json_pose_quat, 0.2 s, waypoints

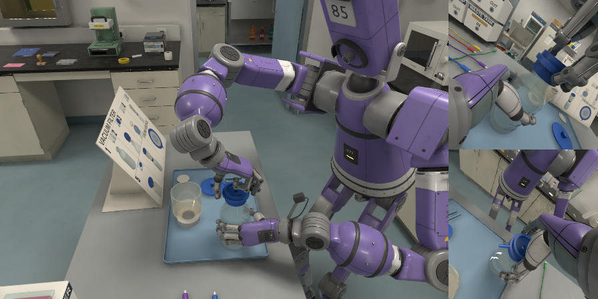R 465 -43 190, 0 0 -100, -93 37 0, 77, tips 15 1 124, 24 92 126, 7 93 125, -10 42 58. L 465 -48 93, 0 -94 -34, -100 0 0, 77, tips 15 0 124, 21 -92 125, 4 -93 125, -12 -94 122. Base. Camera 819 422 712, -47 -69 -56, -82 57 0
{"right": {"position": [0.465, -0.043, 0.190], "rotation": [0.001, 0.561, -0.828, 0.001], "gripper": 0.077, "thumb": [0.015, 0.001, 0.124], "index": [0.024, 0.092, 0.126], "middle": [0.007, 0.093, 0.125], "ring": [-0.010, 0.042, 0.058]}, "left": {"position": [0.465, -0.048, 0.093], "rotation": [0.404, 0.581, -0.578, 0.406], "gripper": 0.077, "thumb": [0.015, 0.000, 0.124], "index": [0.021, -0.092, 0.125], "middle": [0.004, -0.093, 0.125], "ring": [-0.012, -0.094, 0.122]}, "base": [0.000, 0.000, 0.000]}

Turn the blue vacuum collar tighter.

{"right": {"position": [0.465, -0.043, 0.191], "gripper": 0.079, "thumb": [0.015, -0.001, 0.124], "index": [0.024, 0.093, 0.126], "middle": [0.006, 0.094, 0.125], "ring": [-0.010, 0.041, 0.064]}, "left": {"gripper": 0.062, "thumb": [0.015, -0.034, 0.122], "index": [0.020, -0.073, 0.125], "middle": [0.004, -0.083, 0.125], "ring": [-0.011, -0.089, 0.122]}}
